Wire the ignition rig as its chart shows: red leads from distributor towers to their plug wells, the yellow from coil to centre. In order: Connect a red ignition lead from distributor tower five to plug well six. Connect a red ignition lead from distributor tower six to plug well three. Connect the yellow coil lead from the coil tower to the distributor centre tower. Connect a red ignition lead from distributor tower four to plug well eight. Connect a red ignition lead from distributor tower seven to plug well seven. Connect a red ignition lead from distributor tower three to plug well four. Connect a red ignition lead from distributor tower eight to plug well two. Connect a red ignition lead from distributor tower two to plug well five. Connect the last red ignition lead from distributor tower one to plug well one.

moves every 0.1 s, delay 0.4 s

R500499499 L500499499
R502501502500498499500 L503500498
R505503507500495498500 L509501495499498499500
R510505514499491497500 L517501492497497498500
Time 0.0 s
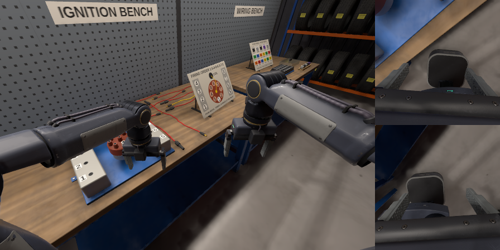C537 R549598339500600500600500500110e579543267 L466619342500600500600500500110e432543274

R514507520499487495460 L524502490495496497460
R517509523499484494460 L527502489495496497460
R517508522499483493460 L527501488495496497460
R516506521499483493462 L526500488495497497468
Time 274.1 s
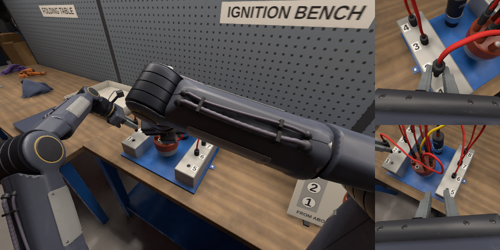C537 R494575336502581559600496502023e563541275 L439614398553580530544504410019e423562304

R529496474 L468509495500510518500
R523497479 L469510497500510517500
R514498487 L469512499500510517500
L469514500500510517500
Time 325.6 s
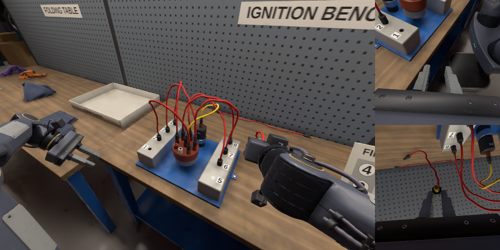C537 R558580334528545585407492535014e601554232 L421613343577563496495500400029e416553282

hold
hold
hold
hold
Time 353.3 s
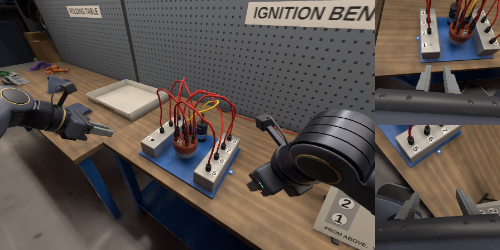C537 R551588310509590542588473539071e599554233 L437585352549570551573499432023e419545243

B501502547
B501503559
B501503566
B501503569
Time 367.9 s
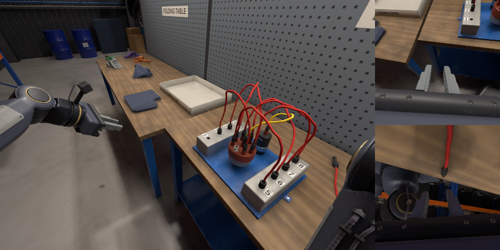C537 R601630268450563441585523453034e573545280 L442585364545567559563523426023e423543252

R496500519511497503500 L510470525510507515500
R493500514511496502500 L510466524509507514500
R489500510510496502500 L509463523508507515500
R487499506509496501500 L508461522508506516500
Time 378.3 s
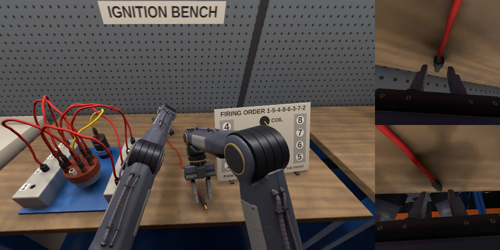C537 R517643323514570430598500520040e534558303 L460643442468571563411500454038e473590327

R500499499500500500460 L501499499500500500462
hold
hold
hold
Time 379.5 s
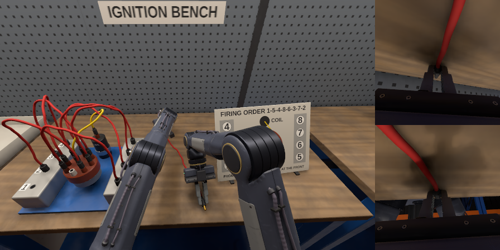C537 R517646322514571431598500520014e534559304 L460646442468571563411500454013e473591328

R498466499505500501500 L502458492504502498500
R496464499507499502500 L504451484506501494500
R493466498509499503500e506484477 L505449477507499491500
R491470498509499503500 L505449472506497489500
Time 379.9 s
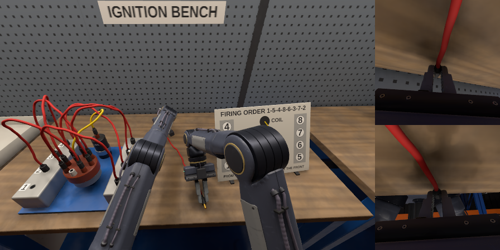C537 R517642322514571431598500520014e535558303 L460642441468571563411500454013e473589327

R489473498510499503500 L505449469505495488500
R489476498509499503500 L504451467504495487500e495463465
R488477498509499503500 L502452467504494487500e493467465
R487478498509499503500 L499451467503494486500e488470466
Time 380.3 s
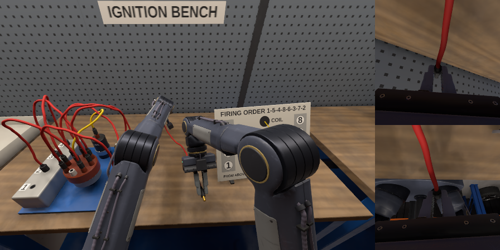C537 R515628322512578439598501521014e538551294 L462622435474568569412513455013e472573318

R486479497510499503500 L497451467503493486500e484474467
R486480496510499503500 L494451468502493485500e482478469
R485480496511499503500 L491451469502492485500
R485480497511499503500 L487452471501492484500
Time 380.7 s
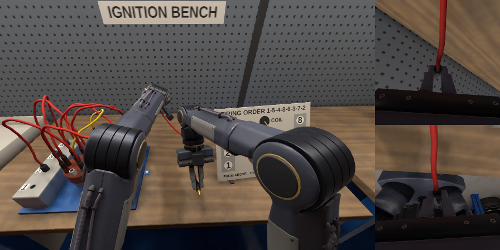C537 R510617322509587451597503523014e542545285 L463600420482567572421534449013e468554300

R485481497511499503500 L484453472501491483500
R485482496511499503500 L480455472501491483500
R485483495511499504500 L477457471501491483500
R487483494511499504500 L474460470500491484500
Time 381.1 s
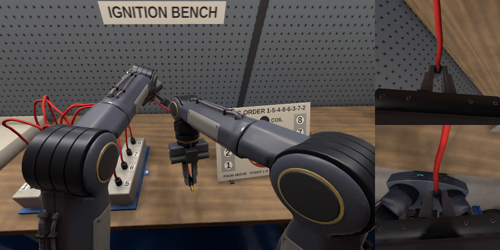C537 R503608321506594465597503525014e544542277 L459579408489568573437552443013e460545287

R488483494511499503500 L471462469500491483500
R490483494510499503500 L469466468499491484500
R491483494510499503500 L465469467499491484500
R493484493510499503500 L465472465499491485500
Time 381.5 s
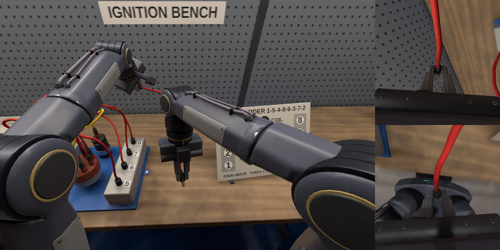C537 R498602320502598479596504526014e547540273 L451563397496568573457565437013e453542280

R494484493509499503500 L464475464499491486500
R495483493508499502500 L464478462499492486500
R496483493508499502500 L463481461499492487500
R496484492508499502500 L463484460499492487500
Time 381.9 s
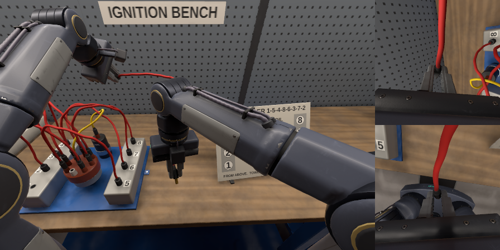C537 R494595317498600494596504528014e550539267 L438550384503569572482571432013e443540271

R497484492508499503500 L462485459498491487500
R496484492508499503500 L462487459498492488500
R496484492508499502500 L463490459498492488500
R494485492508499502500 L462492458498492488500
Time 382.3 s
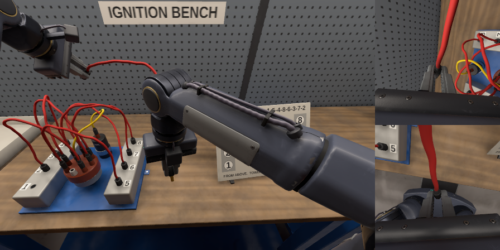C537 R491588315494600506595504530014e554538262 L422541369507569572504572431013e433540262

R493485493508499502500 L462494457498491488500
R490486493508499503500 L462497457498491488500e482509480
R488486494508499503500 L462500457498491487500
R483487495508499503500 L462504458498490487500
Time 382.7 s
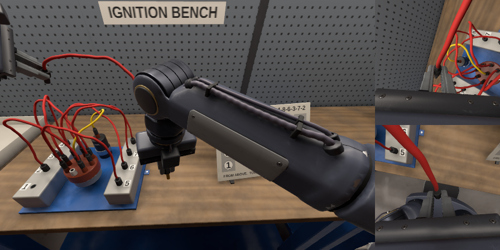C537 R489582312491598517595504532014e558538259 L406536352511569572526568431013e425542253

R479488496509500503500 L462509458497489487500
R472490498509500503500 L465515461497489487500
R465492499509499503500 L468520465497489486500
R457495502509499503500 L470527469497488486500
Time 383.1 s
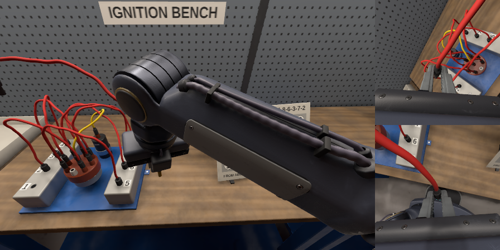C537 R485576310487595528594504534014e560538257 L390536334515568572546559434013e418546245

R450498504510499503500e460503497 L475532474497487486500
R447501506509499503500 L482536481497488487500
R444503508508499503500 L487539487497488488500
R445506510508499503500 L491540493497489489500
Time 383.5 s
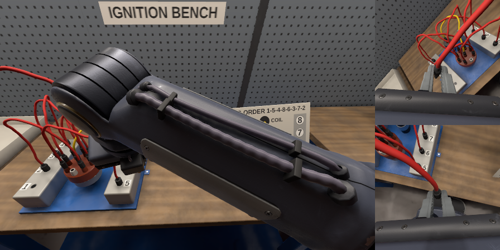C537 R471573309483590539594503535014e553538256 L375543319516568572567546442013e412550236

R446508511508499503500 L494540497497489490500
R445509511507499503500 L496542500497489490500
R445511512507499503500 L498543502497488491500
R448513513508499503500 L500542505497487491500
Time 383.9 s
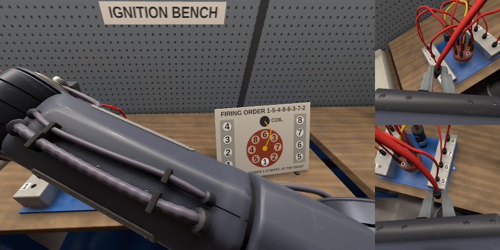C536 R449573312480584550593502536014e535540256 L367559312516567572584529454013e411554226

R452515514508499502500 L502542508496486490500
R460518516507499502500 L503540511496487491500
R468522517506499502500 L503538513496488492500
R479526518505499502500 L504536516498491495500
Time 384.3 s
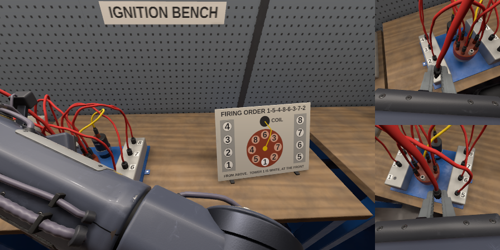C537 R425578317476578558593501537014e515548258 L365577312514568572593515468013e413556219

R488529518 L504534518499496498500
R492534519 L505534520
R493533518 L504532519
R496526514 L503525515
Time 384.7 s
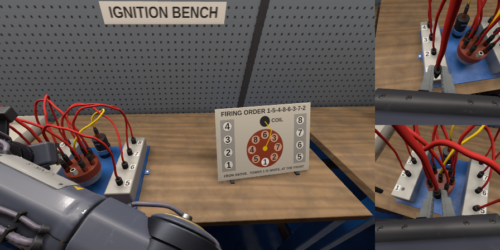C537 R409586323474572565593500538014e499559261 L366594317510570570599501485013e415555219

R498517509 L503517510
R500508504 L502508504
L502501500500499500500
R501499499 L501498499
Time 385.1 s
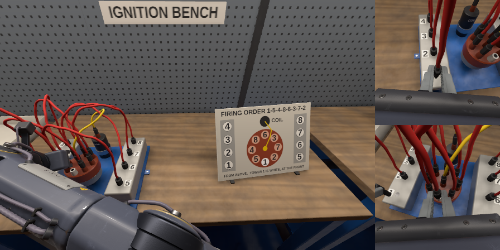C537 R405600331473571565592499538014e495563264 L367608325510571570599500487013e412554224

hold
hold
R501500499500500501500 L501500499
R502501499 L501501499
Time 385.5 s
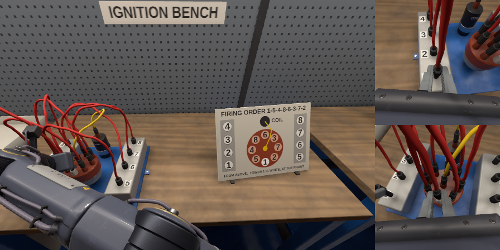C537 R405603333473571565592500538014e494565266 L368611327509571570599500488016e410554226

R502502499499500502500 L502503499
R502503500 L502503500
R502503500499500502500 L502503500
R502503500 L501504499
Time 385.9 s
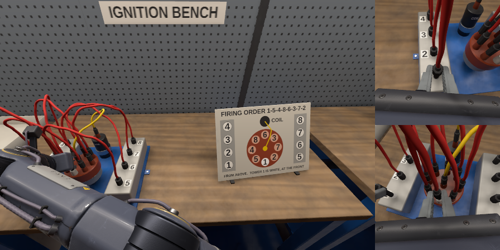C537 R405603333473571565592500538014e494565266 L367612327509571570599500488018e410554226

R502503499 L501504499
R501503499 L501504499
R501503499 L501505499
R501503499 L501505499
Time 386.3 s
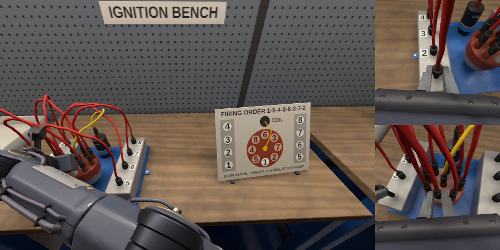C537 R405605333471571564592503538014e495564266 L368613327509571570599500488019e410555226

R501504499 L501505499
R501505499 L501504499
R501507499 L501505500
R501508499 L501505500499500500500
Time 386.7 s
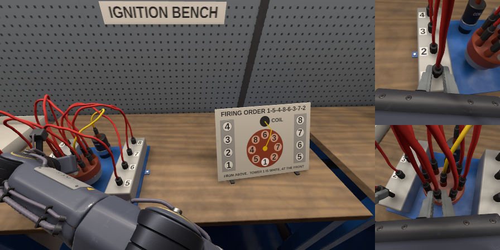C537 R405606333471571565592503538014e495563265 L367616327509571570599500488019e409555226

R501509499 L501505499
R501511499 L501506499
R501512499 L501507499
R501513498 L501507499
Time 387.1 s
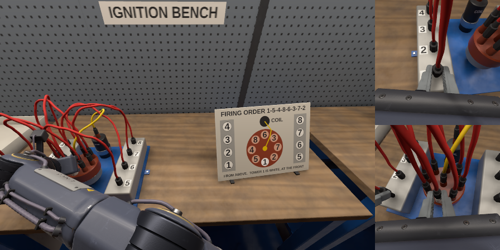C536 R405606333470570565592503538014e495563265 L367618328509571570599500488019e408556226

R501508498 L501507499
R501509498 L501508499
R501510498 L501510499
R501511498 L501510500
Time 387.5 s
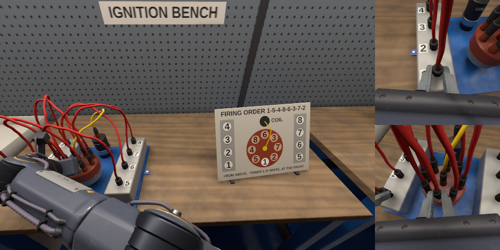C536 R405608333470570565592503538014e494563265 L367620327509571570599500488019e407557226

R501512498 L501509499
R501513498 L501509499
R501511498 L501509499
R501513498 L501509499
